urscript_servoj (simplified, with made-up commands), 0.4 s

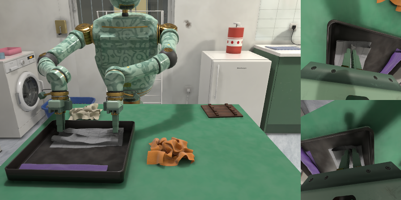R joints 75 26 -70 70 86 -95 -23, 639 -189 36, 24 0 -97, -97 -4 -24, 11. L joints 84 5 -86 56 89 -89 -8, 636 37 36, 25 1 -97, 97 4 25, 5. Torso joints 283. Base. Camera 1457 238 479, -93 -7 -36, -7 100 -1
right: servoj([1.3125, 0.4549, -1.2222, 1.2208, 1.5052, -1.6571, -0.3982])
right: rq_move(230)
left: servoj([1.4642, 0.0895, -1.4994, 0.9831, 1.5595, -1.5592, -0.1329])
left: rq_move(243)
set_torso([0.283])
set_base([0.000, 0.000, 0.0000])

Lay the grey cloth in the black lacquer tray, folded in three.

right: servoj([1.3151, 0.4558, -1.2240, 1.2248, 1.5296, -1.6805, -0.3901])
right: rq_move(216)
left: servoj([1.4631, 0.0920, -1.4941, 0.9881, 1.5797, -1.5755, -0.1271])
left: rq_move(212)
